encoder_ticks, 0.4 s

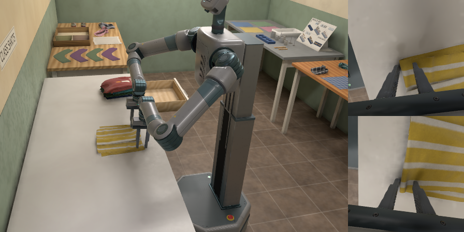R joints 68 37 -104 121 54 -77 2, 462 -145 797, 10 0 -99, 99 0 10, 36. L joints 54 28 -87 118 49 -92 -2, 458 75 797, 11 0 -99, 99 0 11, 37. Torso joints 775. Base. Camera 679 1534 1805, -23 -84 -49, -97 24 4
2822,2465,865,3427,2660,1168,2065,36,2668,2367,1055,3390,2610,1005,2030,37,775,0,0,2048

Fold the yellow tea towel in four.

2819,2464,864,3422,2658,1171,2063,36,2665,2366,1054,3382,2607,1011,2025,36,775,0,0,2048
